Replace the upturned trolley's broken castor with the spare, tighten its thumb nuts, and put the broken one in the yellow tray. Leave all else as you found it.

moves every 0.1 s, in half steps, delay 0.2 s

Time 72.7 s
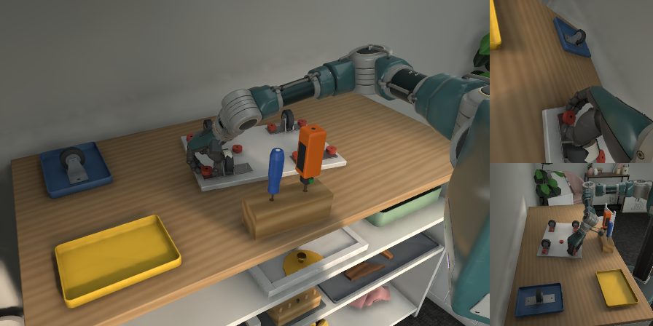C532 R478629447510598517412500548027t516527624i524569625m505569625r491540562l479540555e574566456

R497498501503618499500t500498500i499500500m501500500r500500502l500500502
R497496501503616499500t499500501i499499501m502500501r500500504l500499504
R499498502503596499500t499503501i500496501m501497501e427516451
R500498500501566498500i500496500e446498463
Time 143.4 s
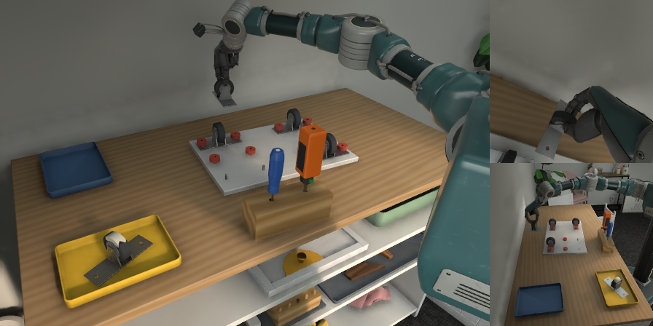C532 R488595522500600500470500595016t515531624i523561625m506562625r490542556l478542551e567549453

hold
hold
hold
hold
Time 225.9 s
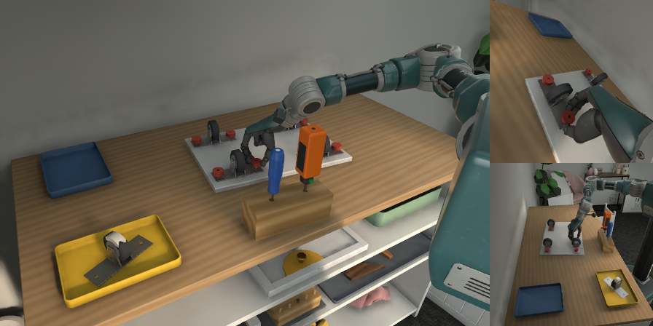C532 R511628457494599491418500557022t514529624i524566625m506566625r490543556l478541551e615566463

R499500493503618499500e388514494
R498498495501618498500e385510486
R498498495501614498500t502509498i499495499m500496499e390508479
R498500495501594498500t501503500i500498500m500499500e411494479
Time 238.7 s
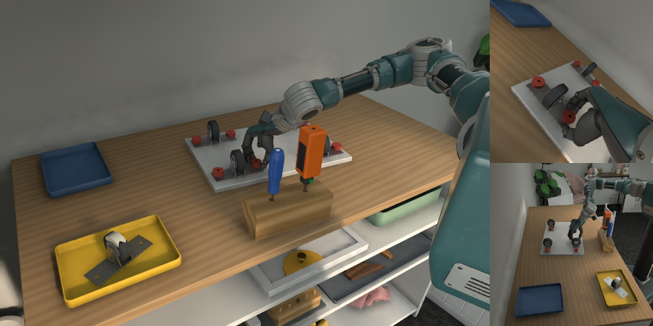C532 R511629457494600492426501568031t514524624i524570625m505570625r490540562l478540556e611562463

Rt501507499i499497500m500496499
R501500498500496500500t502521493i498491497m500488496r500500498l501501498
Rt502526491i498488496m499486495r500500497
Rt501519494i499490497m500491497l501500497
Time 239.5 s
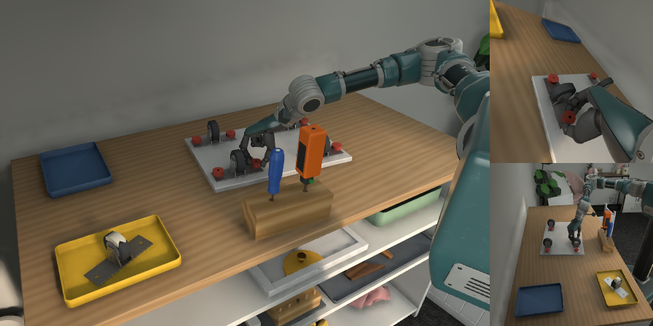C532 R511629457496599490409500542022t515530624i524566625m506567625r490540562l479539557e616562463

R500498496501602498500t501514496i498493498l500501498
R500498496503614499500t502515495i499492498r500501497l500501498
R500498496503618499500t502521493i498489497m500490497l500500498
R500498496503618499500t503525491i498487496m500488496l500501498
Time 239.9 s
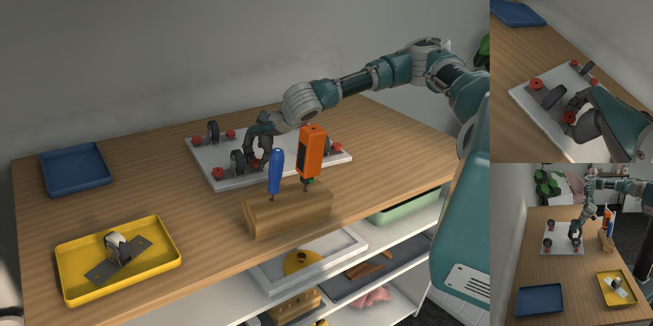C532 R510629457491599493445501583022t515530623i524566625m506567624r491540559l479540554e607563463

R500498496501614498500t502520493i498490497m500491497e394514479
R499498497501594498500t501507498i500497499m500497499l500500501
R499498497501564498500t500499500i500501500m500501500r500500501e447500483
R501498496500512500500t500499500i500502500m500502500e484482496
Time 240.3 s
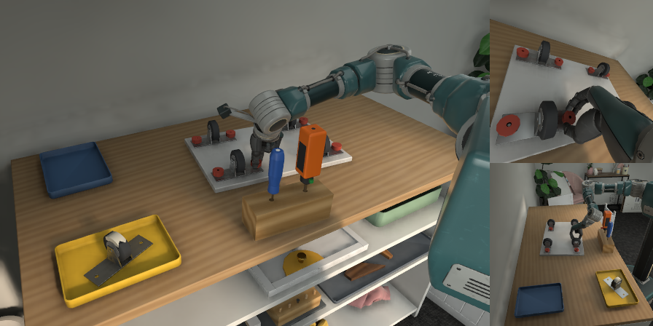C532 R510629457489599503527500596021t515530623i524566625m506566624r491541557l478541552e584567461

R501498496500462500500t501498500i500502500m500502500
R504498500498422499500i500502500e563480519
R502498501498396499500t500499500m500501500
R503500499500384500500
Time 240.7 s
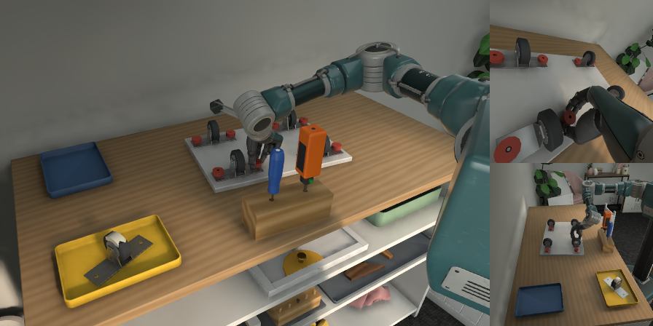C532 R510629457490599504540500592026t515527624i524568625m506569625r491541558l478541553e581565460

R503500497500382500500i500499500m500499500
R503498499499388502500t500499500m500499500r500500501l500500501
R500498500499394502500t500499501i500501501m501500501r500499506l500498506
R500498500499408502500t500501500i500501500m501499500r499499508
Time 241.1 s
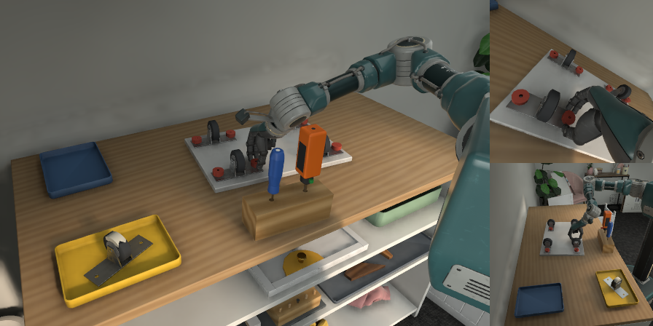C532 R511629457491600496462501592028t515526624i524569625m506569625r491541558l478541553e601562463

R498498499499428504500t502516496i499492498m500493497r499500505l501499504
R499498497500472504500t504536485i498481494m499483492r499501499l501501499e516492498
R501498496501524503500t507547473i497474490m499476488r500500497
R500498496500566500500t505541478i497478492m499480491r500500497l501500497
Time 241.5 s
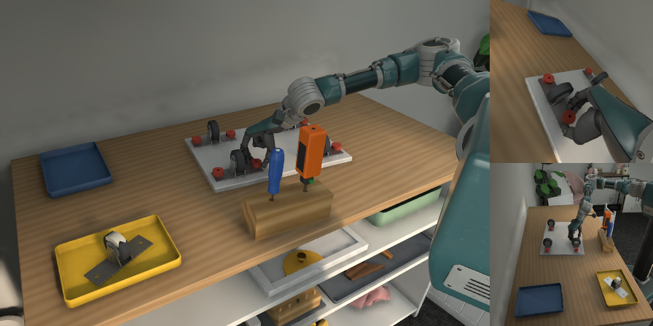C532 R511629457496599491412501548025t515528624i524569625m507568625r490540565l478539559e615562463

R498498495500594500500t505535484i496481494m498481493r500500497l501500498
R498496495500610500500t505534484i496483494m497482493l500500498
R497498497502618501500t506532486i497484495m500484494r500500497l500500498
R499498497503620499500t505527489i498486496m501487495l500500498e384512488
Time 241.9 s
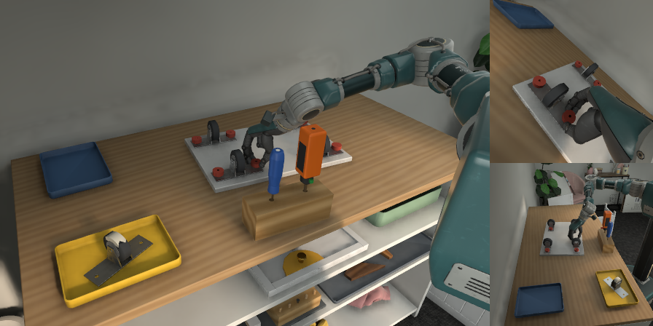C532 R511629457492599493438500578020t514531623i525566625m506567624r490540562l479540556e609563463

R497498497501618498500t504519494i498491498m500491497
R497496497501604498500t501510498i499496499m499495499
R499498497501580498500t500501500i500500499m499500500r500500501l500500501e435512480
R501498498501526498500t500500499i500501500m500501500e473480493
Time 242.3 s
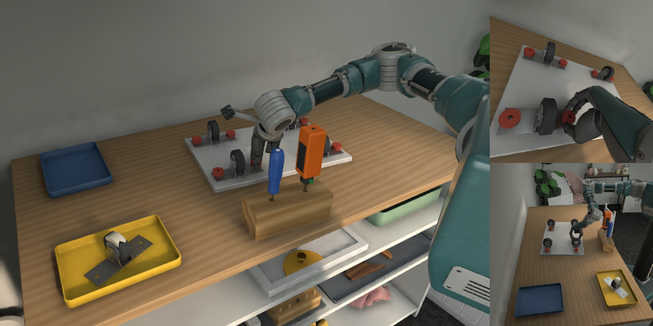C532 R510629457489599501519501598021t515530623i524566625m506566625r490540559l479540553e586566461

R501498498501460498500t501499499i500502500m500501499
R504498500500414500500t501499499i500502500m500502499e569476521
R504498500500392500500t500498500i500503500m500503500
R503500499500384500500t499498500i500502500
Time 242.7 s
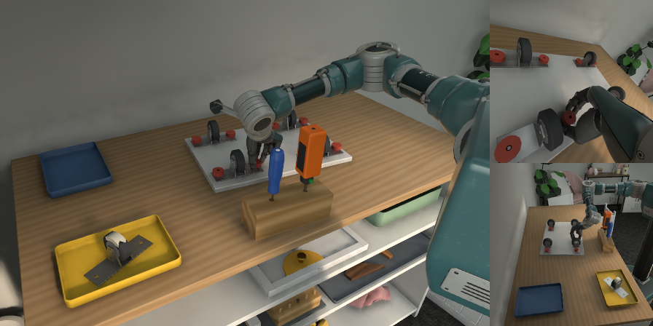C532 R510629457490599504537500593025t514528623i524568625m505568625r490540560l478540554e581564460

R503500499500382500500i500499500m501500500
R503498499499388502500t500497500r500500502l500500501
R501498498499400502500i500499500m500499500r500500503l501499502
R500498500499412502500t501501501i499499501m500498501r500500506l501499505
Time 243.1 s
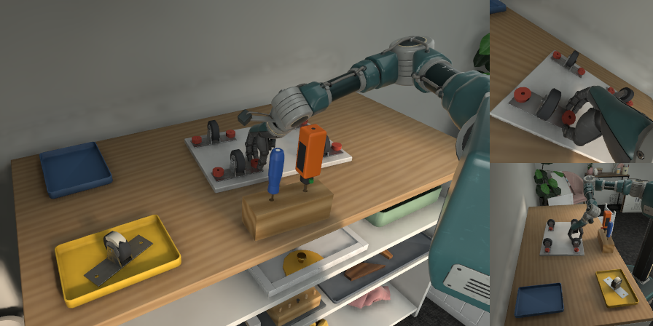C532 R510629457491600495457500590030t514526623i524570625m506571625r490540560l478540554e603562463

R500498500499438502500i499501500m500501501
R500498500499464502500e514492497
R498500499499484502500t500499500i500499500m500499500
Rt501514496i499491498m500491497r500501499l500500499
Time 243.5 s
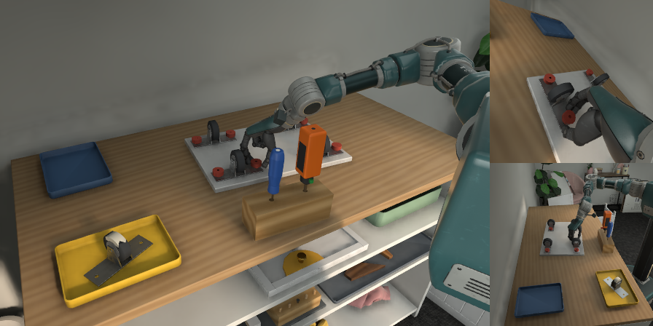C532 R511629457496600491412500547029t515525624i524569626m506569625r490540565l479539559e615562463

Rt504534486i498480494m499481492r500500497l500500498
Rt500498500i500497500m500500501r500501500l500500501
R501496498500506500500t501514496i499493498m500493498r500500499l500501500
R501496496500526500500t504532487i498484495m500485494r500501498l500501498
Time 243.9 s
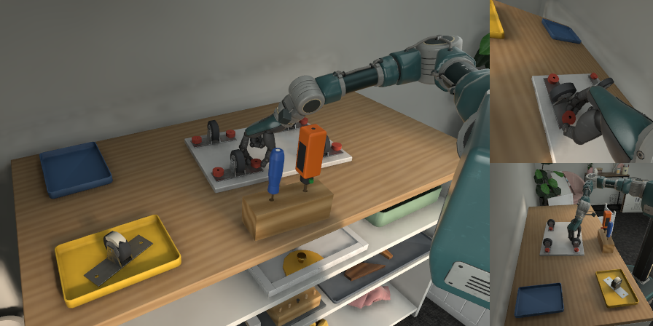C532 R510629457496599490409500541022t515529623i523566625m506566624r490540565l479539559e615561463

R501500496500552500500t506543478i497478492m499479490r500500497l501500497
R501500496501582498500t506539481i497480493m499481491r500500497l501501497
R500498496501602498500t505534485i497481494m500482493r500500497l501501498
R498498495502614501500t503528489i498484495m501485494l500501498
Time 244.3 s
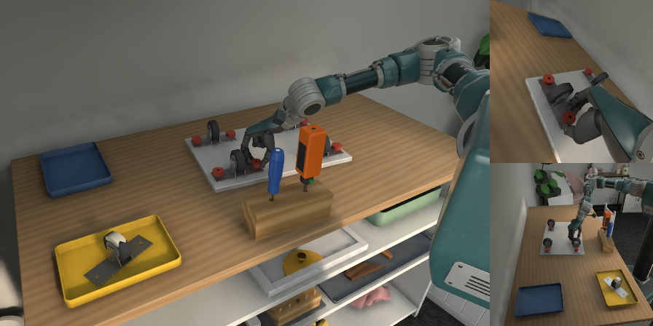C532 R511629457494599491418500558020t515530623i524566625m506566625r490541563l479540557e614562463

R498498495502618501500t502522492i498488496m501488496r500500497l500500498
R498500495501618498500t502517495i498491497m500492497l500500498e385508486
R497498497501612498500t502511497i498495498m500494498
R499498497501592498500t501504499i500498500m500498499r500500501l500500501
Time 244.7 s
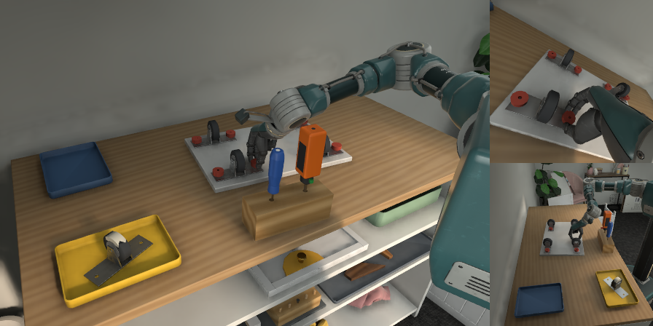C532 R510629457489599498486500599021t514530624i525565625m506566625r490541560l479540554e596566463

R499498497499564497500t501500500i501500500m500500499e445498482
R500498496498514499500t501500500i501501500m500501500e481474494
R501500496500464500500t501499500i500502500m500501500
R504500500500420500500t501499500i500503500m500502500
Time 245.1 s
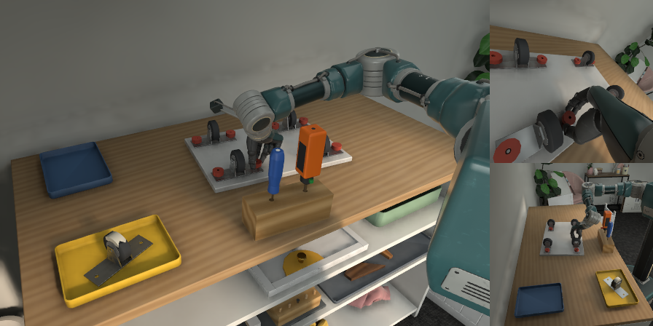C532 R510629457491599505550500586024t514528624i524566625m506567625r490541560l478540554e578567459

R503498499498394499500t500496500i500504500m500504500
R503500499498384499500t500497499i500503500
R503498499499384502500t500496499i500501500m500501500r500500501
R503498499499388502500t500498500i499500500m500499500r500500502l501499502e604494505
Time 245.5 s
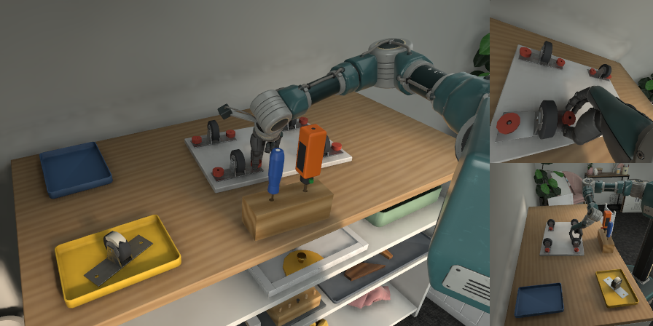C532 R510629457490599500503500600029t515526624i525569625m506570625r490541560l478540555e590563462

R501498498499394502500t500499501i499499500m500499500r500500506l500499505
R498498499499410502500t500503501i499495500m500495500
R499500502501430503500i500496500
R500498500501474503500t500504500i500496500m500495500
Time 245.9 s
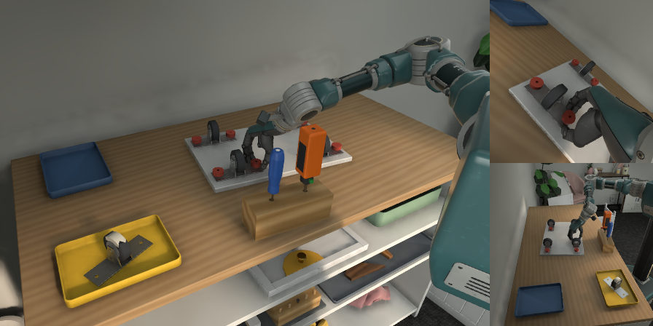C532 R511629457494600492429501570033t515522624i524570625m506571625r491540562l479539557e611562463

R501498496499524502500t500501500i500499500m500499500e496498500
R502500494498566499500t501513496i499493498m500494497r500500499l501500499
R502500494500594500500t503527490i498486495m499487494r500500497l501500497
R500500496502610501500t504535484i497481493m499481491e420526500
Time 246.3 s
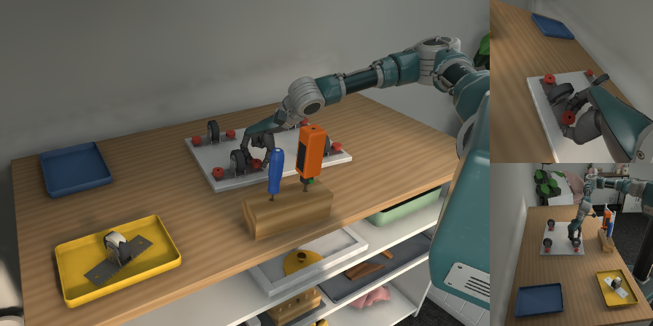C532 R510629457494599491416500554026t515526624i524567626m506567626r490541566l478539560e614561463

R499498497502616501500t504533486r500500497
R499498497501618498500t504534485i497481494m499481492r500500497l501500498e384508488
R499498497501620498500t504532486i497482494m499482493l500500498
R499496497501604498500t501517495i499492498m500491497r500500499l500500499
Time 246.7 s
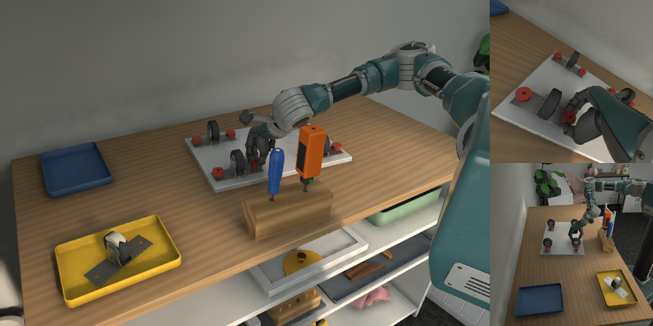C532 R510629457489599497476500597021t515530623i524565625m506567625r491541563l479539557e598566463

R501498496501580498500t500500499i500501500m501500500r500500502l500500501e435510480
R501498496501524498500t500499500i500502500m501501500r500500502e475482492
R503498497501458498500t500499500i500503500m500502500e524468510
R505498498500412500500t500499500i500502500m500502500
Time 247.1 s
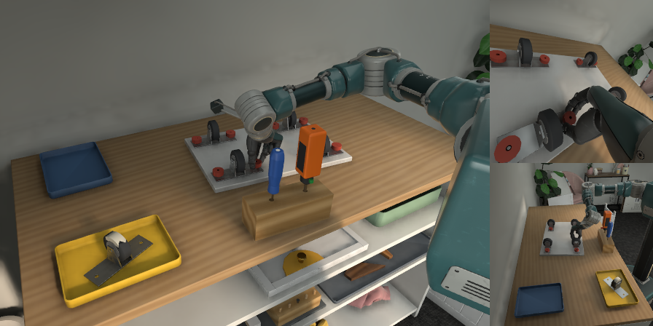C532 R510629457490599505549501587023t515528624i524565625m506567625r491540561l479539555e579568459

R504498500500392500500
R500496500500384500500
R501498498500382500500m500500499
R501498498499390502500e602496504
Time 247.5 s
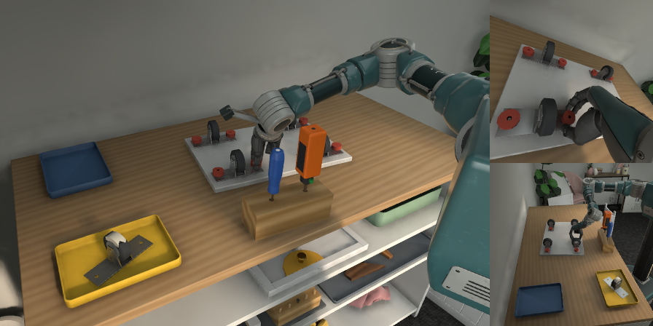C532 R510629457490599500499500600028t515526623i524568625m506569625r491540563l479539556e591563462

R500498500499400502500
R500498500499412502500t500500501i499500500m500499501r499500503l500500503
R500498500499436502500t500502501m500497501
R500496500499462504500t500498501m500501501
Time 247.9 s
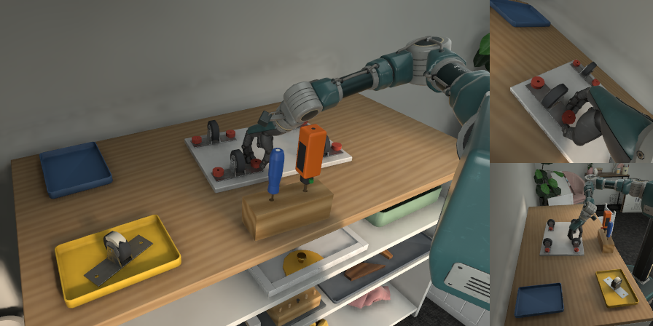C532 R511629457494600492427501568028t515526623i525569625m506569624r491540563l479539556e611562463

R499498497499484502500t501512497i499493499m500495498r500500499l500500499
Rt503528490i498485496m500488495r500500497l500500497
Rt503533486i498481494m500484493l501500497
Rt503529489i498484495m500486495r500500497l501501497
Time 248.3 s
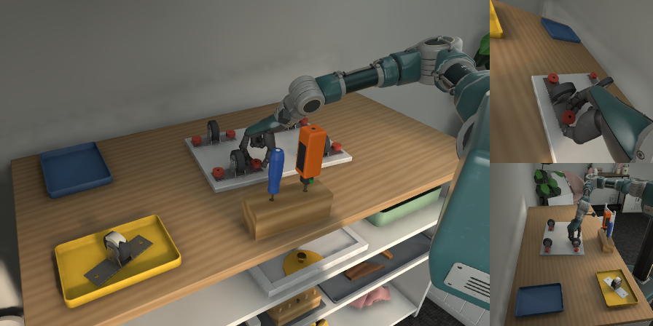C532 R511629457496599490409500541026t515527624i524569625m506569625r490540566l479539559e615561463

R501496498499504502500i498484495r500500497
R499498497500524500500t503526490l500500498e491496501
R500498496501548498500t503523491i498487496m499489496r500500497l500500498
R500498496503578499500t503520493i498489497m499491497l500500498
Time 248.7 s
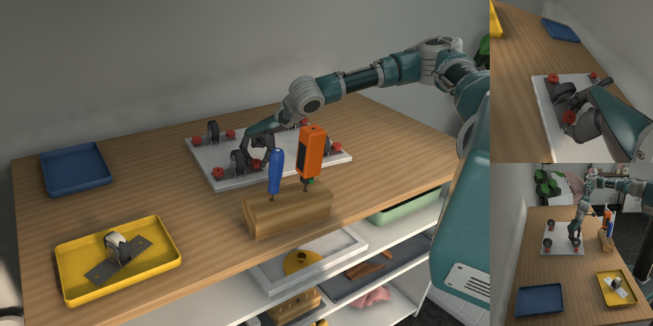C532 R511629457495599490409500542021t515530624i524566625m507567624r490540562l479540555e616562463

R500498496502600501500t503517494i498490497m499492497r500501497l500501498
R500498496502612501500t503516496i498491498m500493498l500501498
R500498496500618500500t502514496i499492498m500494498r500501498
R498498495501618498500t502513496r500501498e383512485
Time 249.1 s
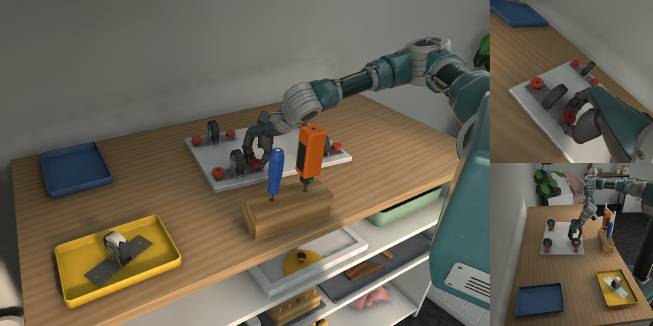C532 R510629457491599494443500582022t515530624i524566625m506567625r490540559l478540553e607563463

R498498495501616498500t502511497i499494499m500496499r500501499l500501499
R497498497503596497500t501504499i499498499m500498499l500501500
R499498497501568496500t501500500i500501500m500501500r500499501l500500501e441502481
R501498496501518498500t501499500i500502500r500499501l500499501e479478494
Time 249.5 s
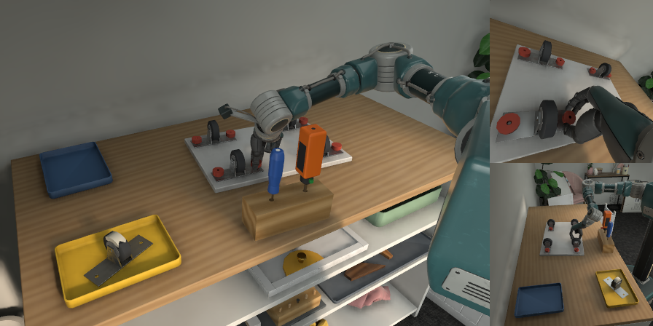C532 R510629457489599502526501597023t515529624i524566625m506567625r490542556l478541551e585566461

R501498496500468500500t501499500i500502500m500502500
R504500500498424499500t501498500i500502500m500502500
R503500499498398499500t500497500i500503500m500503500
R503500499500386500500i500501500
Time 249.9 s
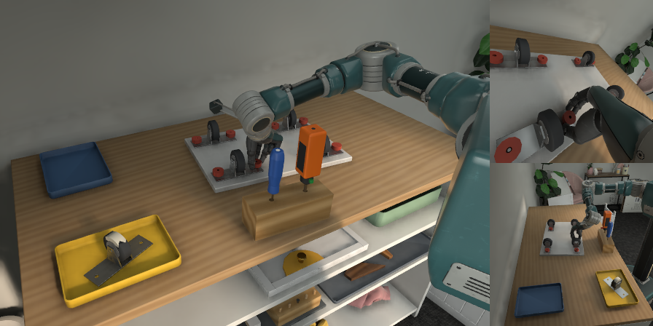C532 R510629457490599505541500591026t515527624i524568625m506569625r490541557l478541552e580564459

R503498499500382500500m500499500
R503498499499386502500t500498500m500499500r500500503l501499502e607492507
R503498499499394502500t500499500m501500500r500499508l501499505
R500498500499408502500t500504500i500495500m500495500r500499508l501498507
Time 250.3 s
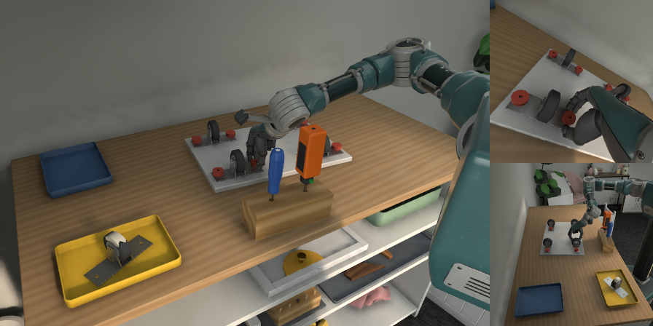C532 R510629457491600496463500593031t515525624i524570625m506571625r490541557l478541552e601563463

R500498500499426502500t500504500
R498498499499468502500
R500498496499518502500t500504499i499497499m500498499
R502498494500562500500t501518494i498490497m500492496r500501498l500501498
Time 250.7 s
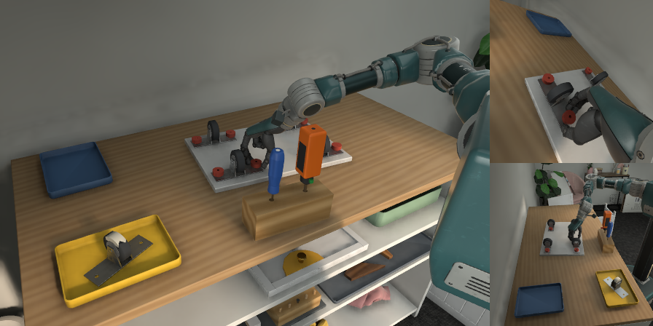C532 R511629457496600491413500549026t515527624i524568626m506568625r490540565l479539559e614561463

R502500494500594500500t504531488i497484495m499486494r500500497l501500497
R500498496500610500500t505532487i498482494m499483493l501501497
R498498495502616501500t505533486i497480493m499482492r500500497l501501497
R497498497503618499500t504532486r500500497e386510489
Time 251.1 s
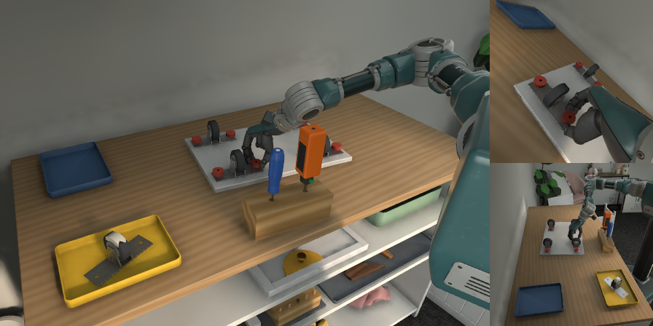C532 R511629457492599493436501577022t515530623i524567625m506567625r490540564l479539558e609563463

R497498497501620498500t504528489i497484495m500485494l500500498e383504481
R497498497501606498500t502515496i499492498m501493498r500500499
R499496497503582499500t500501500i501500500m501500500r500500502l500500501
R499498497501532498500t500499500i501501500m500501500r500500502
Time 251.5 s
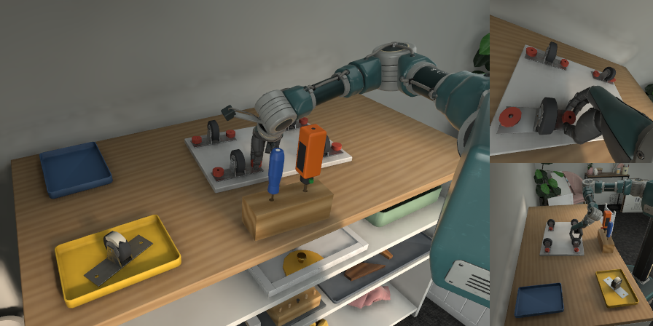C532 R510629457489599501517501599021t515530624i523566625m505565624r490540561l479540555e587565461

R501498498501468498500t501499500i500502500m500502500
R503498499500418500500t501499500i500502500m500501500e563478519
R504498500500394500500t500498500i500503500m500502500
R504498500498386499500t500498499i500502500m500502499
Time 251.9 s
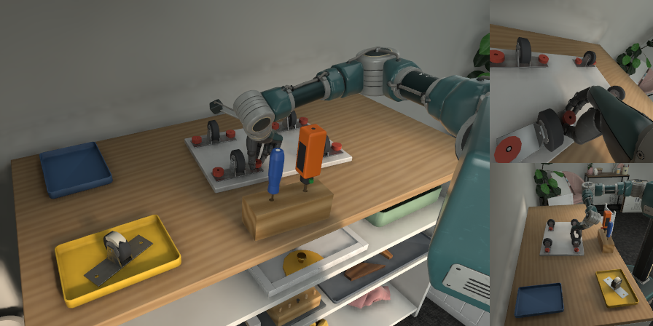C532 R510629457490599504539500592025t515527624i524567625m505568625r491540562l479540556e581567460

R503498499498384499500m500501499e610486510
R501500498499388502500t500498500r500500501l500500501
R501498498501400503500m501500501r500500502l500500502e580488500
R502500501499412502500t500499501i500497500r499500503l500499504
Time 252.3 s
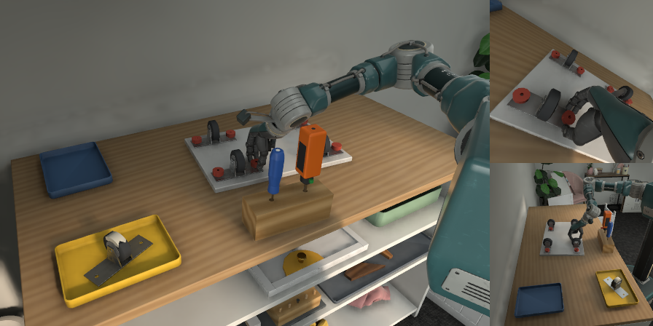C532 R510629457491600495459501591029t515526623i524570625m505570624r491540562l479540556e602564463

R499496502499434502500t500503501i500495500m501497501
R500500500499460502500m500501500
R499500497499482502500t500504500i499500500
Rt501508498i499495498m500496498l500500499
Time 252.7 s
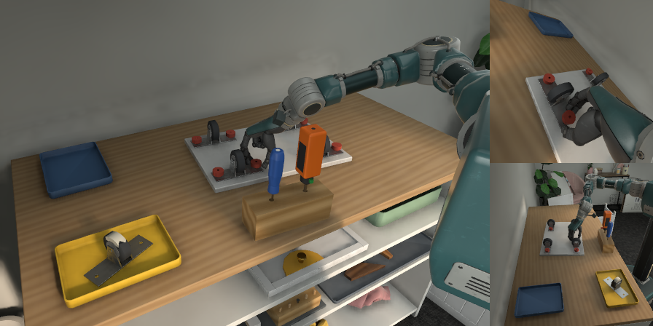C532 R511629457495600491412500548030t515524624i524569626m506570625r490540565l479539559e615561463

R501498498t502518494i498490497m500489496r500500497l501500497e501494498
Rt502519494i499489497m500488497e500494500
Rt501516495m500492498
R501498498500502500500t502521493i498488497m500490497r500500497l501500497
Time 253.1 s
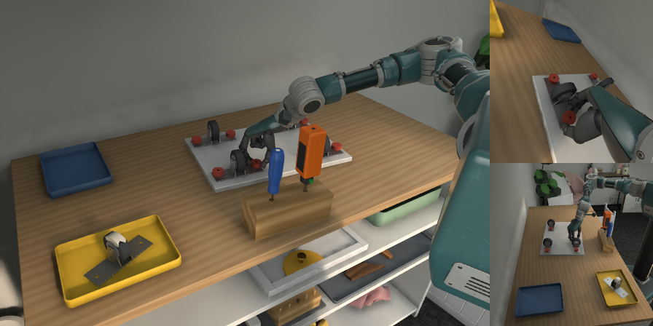C532 R510629457496599491409500541023t515529624i524566625m506568624r490540565l479539559e615561463

R501498498500522500500
R501498496500548500500t502519494i498490497m499491497r500500497
R501498496501576498500t502517494i499491497m499493497r500501497l500500498
R501498496501598498500t501514496i499492498l500500498
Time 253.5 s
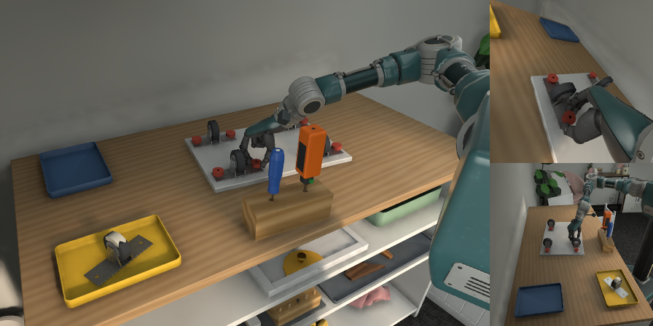C532 R510629457495599491412500547022t515529624i524565625m507566625r490539561l479539555e615561463

R500498496500612500500t501515495i499491497r500501497l500501498
R500498496500616500500t501516494r500501498
R500498496503618499500t501517494i498490497l500501499e383510485
R500498496503616499500t501515496i498492498m500494498r500501499
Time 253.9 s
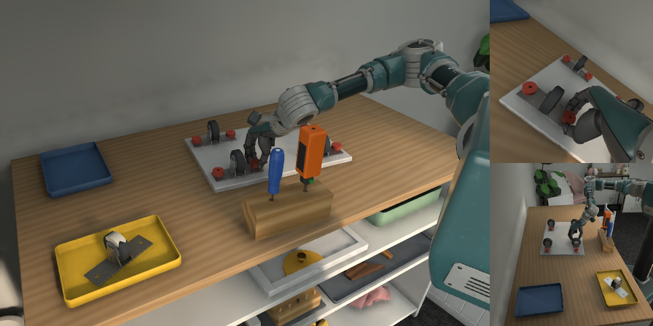C532 R510629457490599495460501592022t515529624i524566625m506566624r490540558l479539553e603564463

R500496496501598498500t501506498i499497499m500497499e412514478
R500496496499572497500t501500500i500501500m500501500r500499501
R501498496501524498500t501499500m500501500r500499501
R501498496500472500500t500498500i500502500m500502500
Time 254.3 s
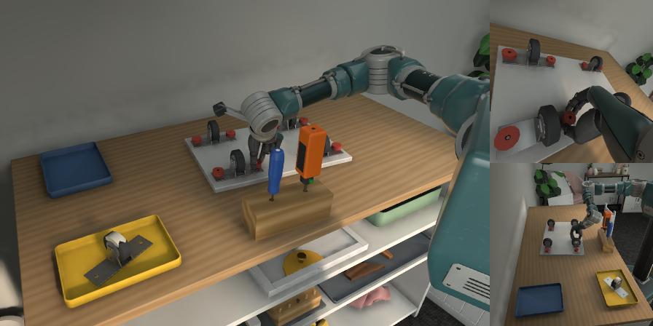C532 R510629457490599504539500592023t514529624i524566625m506567624r490541557l478540552e581567460

R503498499500428500500t500498500i500502500m500502500e555478518
R503498499500398500500t500498500
R503498499498386499500
R503498499498382499500t500499500i500501500m500499500r500500501l500499501e613486513
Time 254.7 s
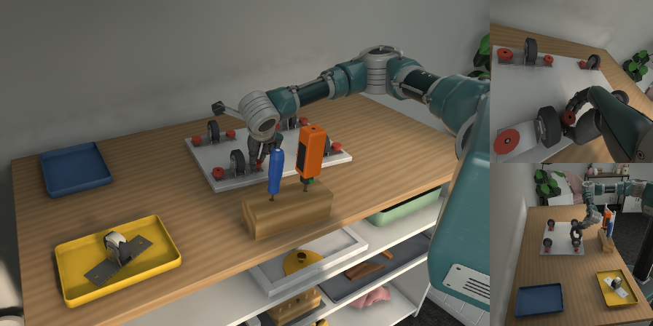C532 R510629457490599503528500596027t515526624i524568625m506569625r490540558l478540552e584566461

R503500499499386502500t500498500m500499500r500500502l500499504
R501498498499392502500i500501500m500500501r500501505l500499503
R502500501499406502500t500503501i500496500m501496501r500500507l501499507
R499498502499424504500t500503501m501501500
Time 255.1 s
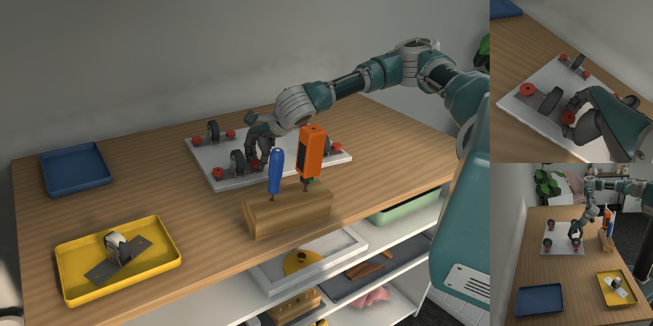C532 R510629457492600494447501585029t515525624i524569625m506569625r490540559l478540553e606563463

R498498499499464504500
R500498496499514502500t500503499i499498499m500497499l500501501
R502498494500558500500t501513496i498493498m499491498r500500498l500501498e475500503
R500500494500590500500t502519494i498491497m499488497r500500497
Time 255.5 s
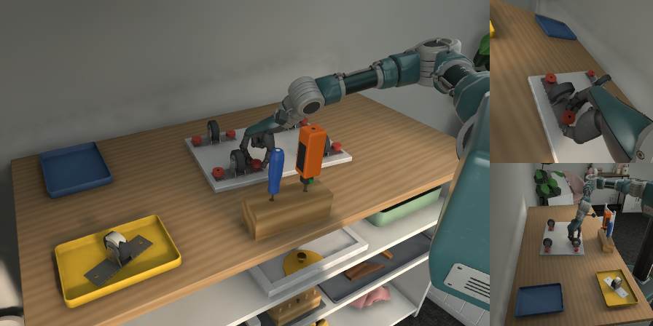C532 R510629457495599491412500547027t515527624i524567626m507569625r490540565l479539560e615563463

R500498496502608501500t502516495l501500497
R500498496503616499500t502519494i499489497m500489496r500500497l501500497
R498498495501618498500t502522492i498487496m500488495r500500497e385504490
R497498497501618498500t502525491i498486496m500487495l500500498
